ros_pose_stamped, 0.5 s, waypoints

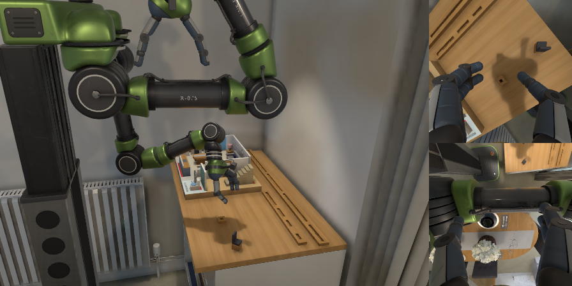R 243 -239 1540, 0 0 -100, 100 0 0, 126, tips 0 -75 146, 12 74 147, -12 74 147. L 466 38 1005, 41 -10 -91, -66 -72 -22, 59, tips 0 38 145, 12 -38 147, -12 -38 147. Base. Camera 169 -982 1636, 21 90 -37, 97 -22 1
right_pose: {position: {x: 0.2433, y: -0.2386, z: 1.5399}, orientation: {x: -0.707, y: -0.707, z: 0.001, w: 0.000}}
right_gripper: {position: 0.1261}
right_thumb: {thumb_x: 0.0000, thumb_y: -0.0748, thumb_z: 0.1456}
right_index: {index_x: 0.0115, index_y: 0.0736, index_z: 0.1467}
right_middle: {middle_x: -0.0115, middle_y: 0.0736, middle_z: 0.1467}
left_pose: {position: {x: 0.4655, y: 0.0380, z: 1.0054}, orientation: {x: -0.901, y: 0.375, z: -0.215, w: 0.034}}
left_gripper: {position: 0.0590}
left_thumb: {thumb_x: 0.0000, thumb_y: 0.0384, thumb_z: 0.1454}
left_index: {index_x: 0.0115, index_y: -0.0378, index_z: 0.1466}
left_middle: {middle_x: -0.0115, middle_y: -0.0377, middle_z: 0.1467}
base: {forward: 0.0000, left: 0.0000, turn_left: 0.000}

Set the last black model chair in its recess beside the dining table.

right_pose: {position: {x: 0.2428, y: -0.2397, z: 1.5398}, orientation: {x: -0.707, y: -0.707, z: 0.001, w: 0.000}}
left_pose: {position: {x: 0.4626, y: -0.0927, z: 0.9395}, orientation: {x: -0.933, y: 0.350, z: 0.082, w: 0.030}}
left_gripper: {position: 0.0592}
left_thumb: {thumb_x: 0.0000, thumb_y: 0.0386, thumb_z: 0.1454}
left_index: {index_x: 0.0115, index_y: -0.0384, index_z: 0.1467}
left_middle: {middle_x: -0.0115, middle_y: -0.0383, middle_z: 0.1468}
base: {forward: 0.0000, left: -0.0002, turn_left: 0.000}
